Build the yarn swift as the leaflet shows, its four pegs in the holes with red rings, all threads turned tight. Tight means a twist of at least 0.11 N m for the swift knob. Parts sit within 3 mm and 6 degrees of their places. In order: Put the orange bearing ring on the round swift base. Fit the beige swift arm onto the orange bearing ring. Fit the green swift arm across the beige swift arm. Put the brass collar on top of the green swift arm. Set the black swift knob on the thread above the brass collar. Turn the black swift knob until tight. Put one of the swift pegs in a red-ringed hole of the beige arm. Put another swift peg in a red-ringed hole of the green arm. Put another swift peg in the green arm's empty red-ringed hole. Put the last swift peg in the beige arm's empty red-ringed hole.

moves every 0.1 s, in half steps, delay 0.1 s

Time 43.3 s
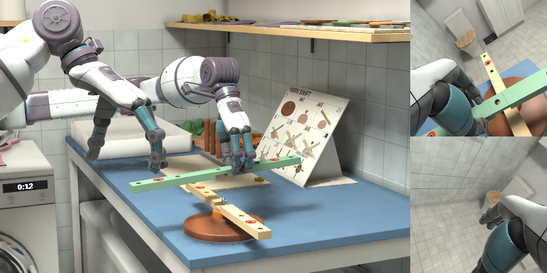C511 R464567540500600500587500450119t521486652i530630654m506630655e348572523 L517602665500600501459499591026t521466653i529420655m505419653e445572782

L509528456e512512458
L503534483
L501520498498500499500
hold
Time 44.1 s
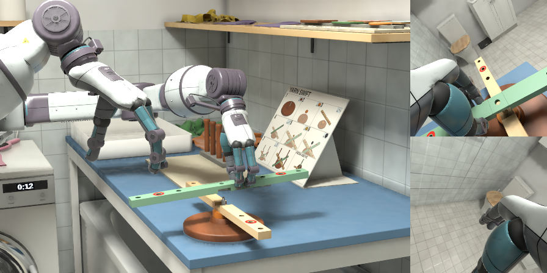C511 R464567540500600500587500450119t521486652i530630654m506630655e347572523 L519608657500600500465500594026t521466653i529420655m505419653e448575773

L502508501498498503500
L500510500
L501510498498498503500
L501510498
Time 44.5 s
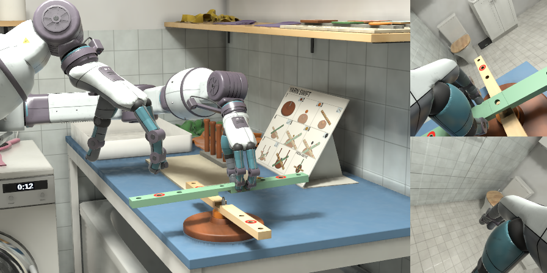C511 R464567540500600500587500450119t521486652i530630654m506630655e347572523 L519610657499600499464501593026t521466653i529420655m505419653e448576773

L501510498499498502500
L501510498498498503500
L500510500
L500512500
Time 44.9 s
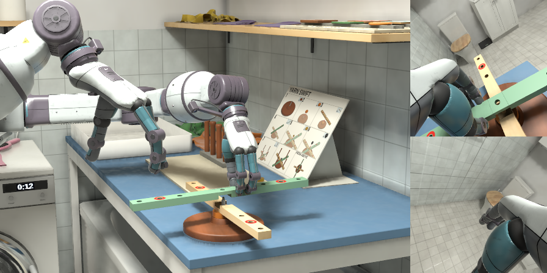C511 R464567540500600500587500450119t521486652i530630654m506630655e347572523 L519613657497600498462501593026t521466653i529420655m505419653e448578772

L500512500
L500512500
L500510500m501509497
L500510500
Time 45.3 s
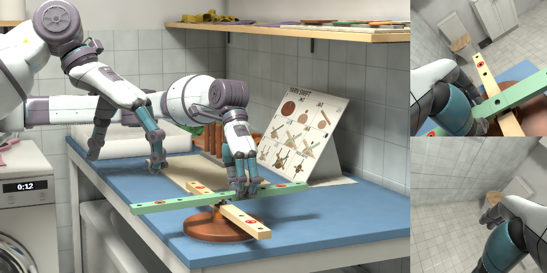C511 R464567540500600500587500450119t521486652i530630654m506630655e347572523 L519615657497600498462501593026t521466653i529420655m505419653e448580772

L500510500
L500510500
L500510500
L500514500
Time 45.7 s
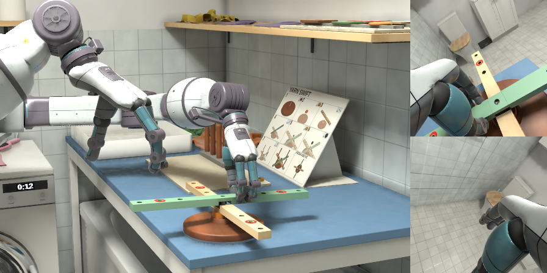C511 R464567540500600500587500450119t521486652i530630654m506630655e347572523 L519617657497600497462501593026t521465653i529420655m506419654e448581773

L500516500
L500498500
hold
hold
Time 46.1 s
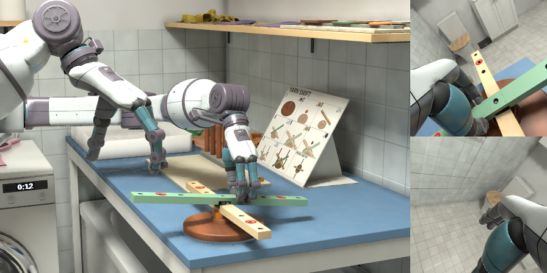C511 R464567540500600500587500450119t521486652i530630654m506630655e347572523 L519617657496600497462501593026t521466653i529420655m506419654e448582772

hold
hold
hold
L499498502499500497500
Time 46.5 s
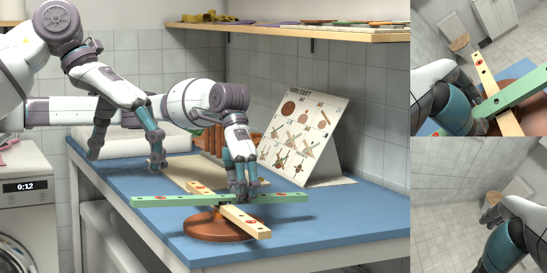C511 R464567540500600500587500450119t521486652i530630654m506630655e347572523 L519617657497600498462501593026t521466653i529420655m506419654e448581772

L497498501500500496500
L497498501501500494500
L498496499501500494500
L498496499501500494500
